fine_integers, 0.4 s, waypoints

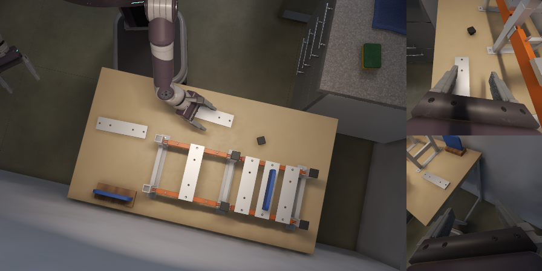R 393 -353 167, 64 30 -70, 42 -91 0, 94. L 531 292 100, 35 62 -70, 87 -49 0, 72. Base. Camera 781 271 1522, -13 0 -99, 4 100 0
39301,-35298,16685,-26893,-5962,-11190,9400,53147,29220,10019,-22312,-13022,-9295,7207,0,0,0

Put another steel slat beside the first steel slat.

39267,-35301,16717,-26885,-5965,-11193,9400,50299,29915,4650,-20732,-14799,-8470,7207,5,-24,3
